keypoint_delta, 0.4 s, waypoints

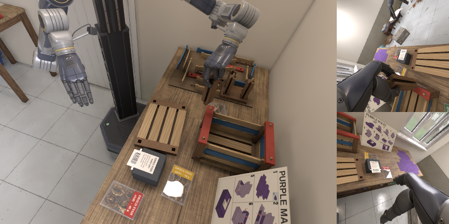R -270 513 492, 0 100 0, 46 0 -89, 96, tips 15 -12 123, 21 106 124, 4 106 125, -13 107 122, -28 104 102. L 200 477 533, 16 97 -20, 80 -1 59, 28, tips 15 -25 124, 24 -68 125, 7 -68 125, -10 -42 56, -22 -41 51. Base. Camera 826, 5 78 62, 100 -6 0

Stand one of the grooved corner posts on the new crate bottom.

R500500500499501499499501499 L433500426458500458468499513t503473491i498514496m499513495r500500500l500500500 B500500500
